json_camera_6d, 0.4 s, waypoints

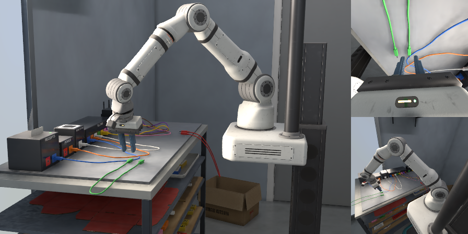R -164 109 1539, 8 87 48, -96 -5 26, 24. Base. Camera 434, 0 -99 -17
{"arm": {"position": [-0.164, 0.109, 1.539], "rotation": [-0.257, 0.486, -0.836, -0.963, -0.055, 0.264], "gripper": 0.024}, "base": [0.000, 0.000, 0.000]}

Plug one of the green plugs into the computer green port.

{"arm": {"position": [-0.168, 0.148, 1.538], "rotation": [-0.313, 0.484, -0.817, -0.943, -0.060, 0.326], "gripper": 0.024}, "base": [0.000, 0.000, 0.000]}
